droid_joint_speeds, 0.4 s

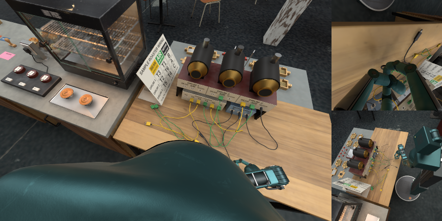R joints 62 20 71 -2 -89 -122, 317 -289 41, 31 53 -79, 39 68 62, 12, tips 0 29 105, 6 3 148, -6 3 148. Torso joints 833. Base. Head 19 60. Camera 93 22 851, 47 16 -87, 33 -94 0

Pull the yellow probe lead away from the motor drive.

[0.03, 0.07, -0.10, 0.00, 0.03, -0.06, 0.93, 0.000, 0.000, 0.000, 0.000, 0.000, 0.000, 0.000, 0.000, 0.000, 0.000, 0.000, 0.000, 0.000, 0.00, 0.00]
